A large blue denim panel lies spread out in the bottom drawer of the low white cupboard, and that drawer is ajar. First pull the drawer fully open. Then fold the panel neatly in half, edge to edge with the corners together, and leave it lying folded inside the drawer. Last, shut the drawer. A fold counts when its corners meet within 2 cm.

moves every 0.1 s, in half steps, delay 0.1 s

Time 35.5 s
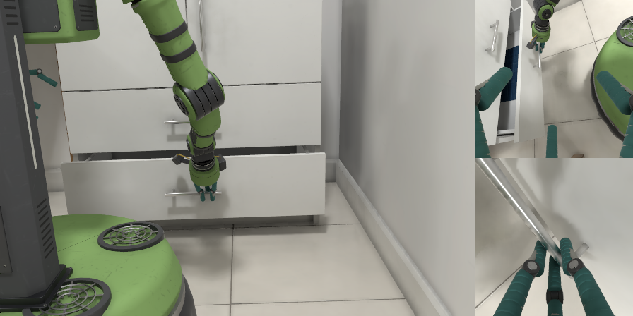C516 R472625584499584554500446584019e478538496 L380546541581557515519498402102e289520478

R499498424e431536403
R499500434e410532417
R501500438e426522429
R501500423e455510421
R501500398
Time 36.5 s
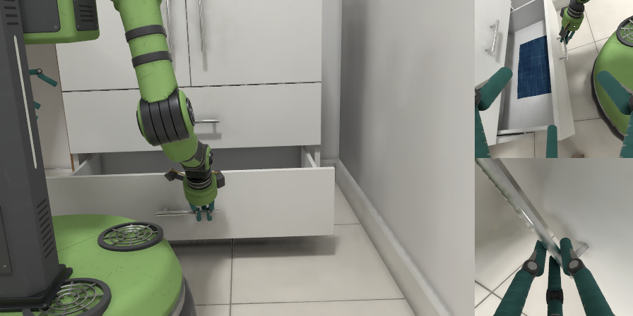C516 R472625546499585553500447585019e467541455 L380546541581557515519499402102e289520478

R503500390e475468416
R503500412e478474436
R503500440e484480458
R504500465
hold
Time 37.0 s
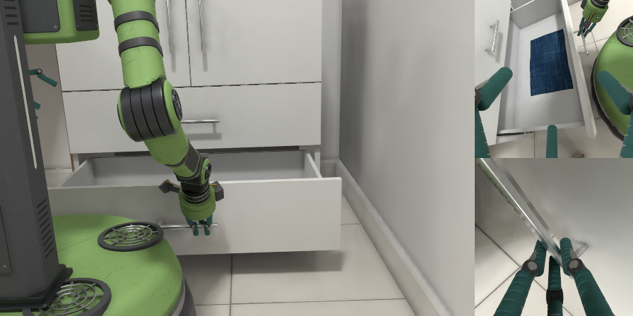C516 R472625525499584554500446584019e463535439 L380546541581557515519499402102e289520478

R503500492
hold
hold
R504500488
R504500485
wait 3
R502500491
R501500496498500499531
hold
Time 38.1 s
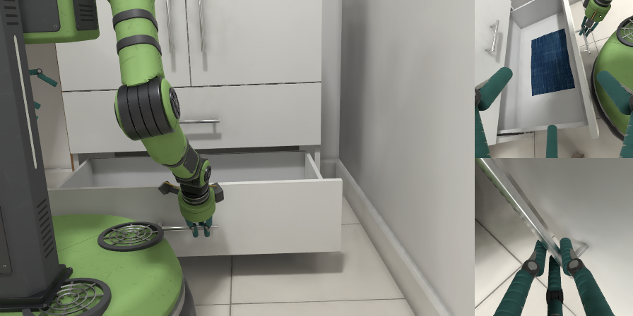C516 R472625523499584554500446584019e463534438 L380546541581557515519499402102e289520478

hold
hold
R500498503
R501488498496500499500
R500470493490500500500
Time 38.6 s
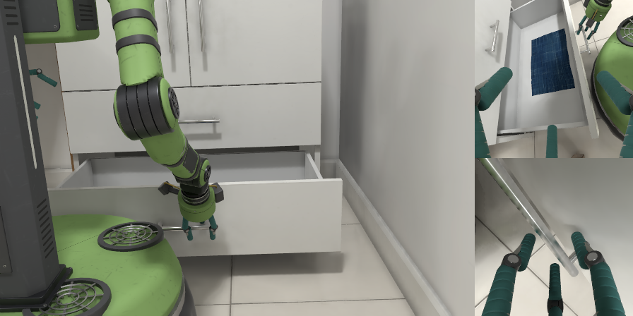C516 R472625523500585553499447585050e463534438 L380546541581557515519499402102e289520478

R500440487486498499500
R498410486484494498495
R501384488484490498500
R499370492484488498494e518474466
R494370501485486496500e522482481
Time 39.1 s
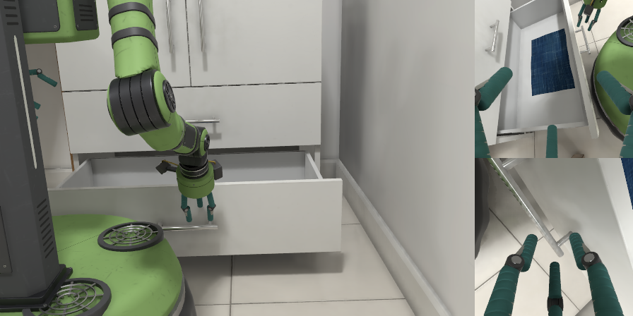C516 R472610520499589545496455589043e462531432 L380546541581557515519499402102e289520478

R486382509485486496500e521494498
R480416517488486496500e519508514
R475448526491488498500e534512528
R472472531493490500500e599500542
R473482530494492498500e654478558
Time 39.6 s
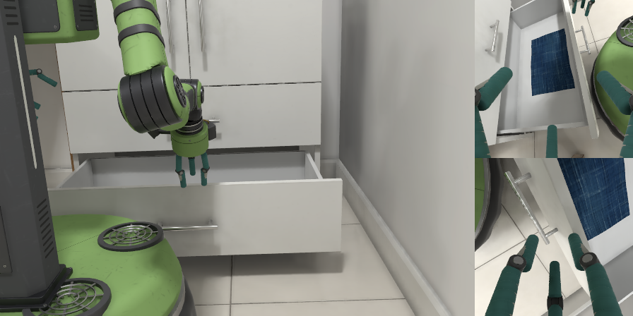C516 R469590523497593537487463592042e466530432 L380546541581557515519499402102e289520478

R474488525494494498500e672466574
R462492534491492498500e637480603
R441496558487488498500e567520628
R420500580482484497500
R406502595481482496500
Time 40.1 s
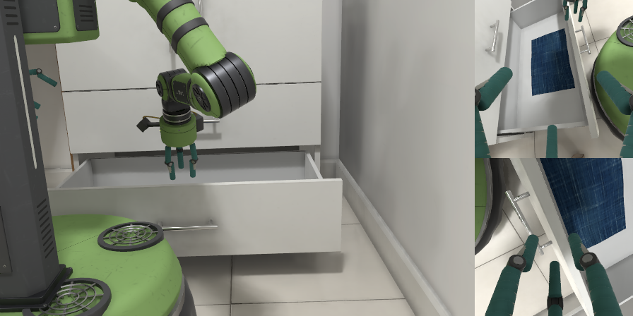C516 R460588531497595530480470593042e493527448 L379546541581557515519499402102e289520478

R400500600481480496500e452556667
R397498603482480497500e461532678
R400496603482478497500e468506686
R400498603482480497500e462488684
R401498601484480495500e450472680
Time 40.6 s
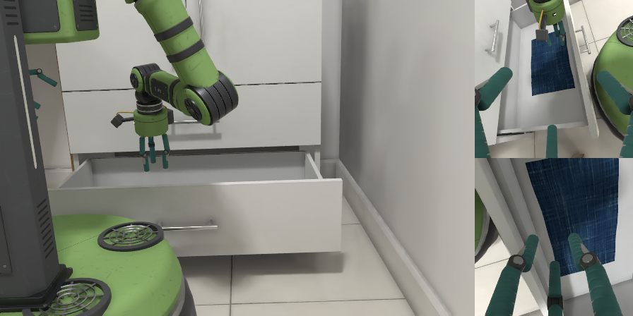C516 R440589552497599517466483593042e485537483 L380546541581557515519499402102e289520478

R403498602484480495500e435460669
R405496599484480495500e420456650
R409496597484482498500e409448634
R421496581487486498500e412452604
R443498562491490498500
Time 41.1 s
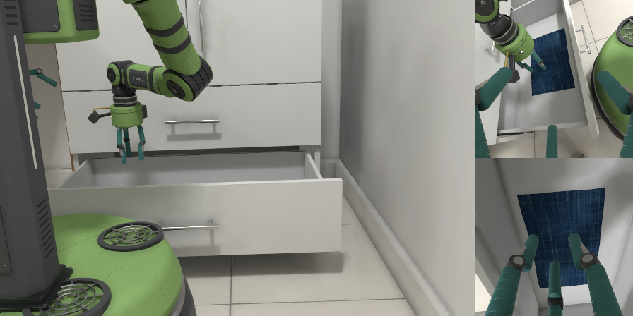C516 R420589572499600504453496588042e471530517 L380546541581557515519499402102e289520478

R465498536496492499500
R484500518
R494500505500498500500
hold
hold
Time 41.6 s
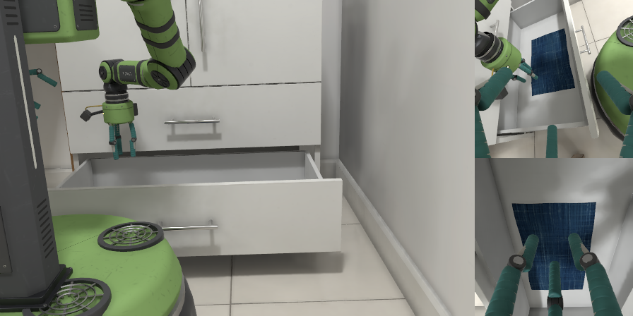C516 R414589578500600500449500586042e461525526 L380546541581557515519499402102e289520478

R500500500
L500502500
R500508500e500508500 L500508500e500508500
R500522500e500522500 L500522500e500522500
R500540500e500538500 L500540500e500540500
R500556500e497550500 L500556500e501552498
R500566500e496556499 L500566500e502558497
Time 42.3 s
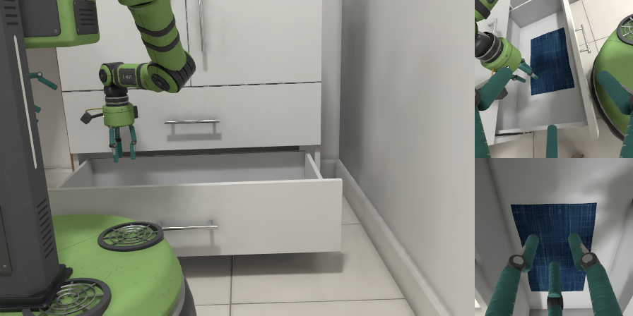C516 R414592578500600500450500586042e461528526 L380549541581557515519499402102e289523478

R500562500e497556500 L500562500e501556498
R500558500e498554499 L500556500e500556500
R500554500e500554500 L500554500e500554500
R500552500e500554500 L500552500e500554500
R500552500e500554500 L500554500e500554500
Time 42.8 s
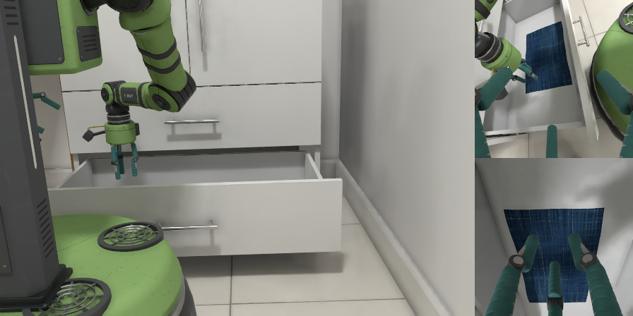C516 R414604578500600500450500586042e460539526 L380562541581557515519499402102e290534478

R500552500e500554500 L500552500e500554500
R500552500e499554502 L500552500e500554500
R500548500e502552501 L500546500e498552503
R500534500e503546502 L500534500e496544505
hold
